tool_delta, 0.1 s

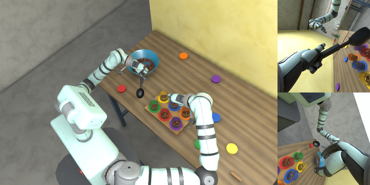R 51 968 563, -1 91 41, -87 -21 44, 36, tips 12 15 104, 17 64 105, 4 64 105. L -82 1041 796, 61 79 -3, -64 51 57, 0, tips 55 -81 66, 19 -34 51, 4 -35 46. Base. Camera 1292, -11 83 54, 99 13 0

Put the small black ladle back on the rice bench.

R531551502477506505501t500500500 L535463509509525494500t499500501i501498497m500496498 B500500500
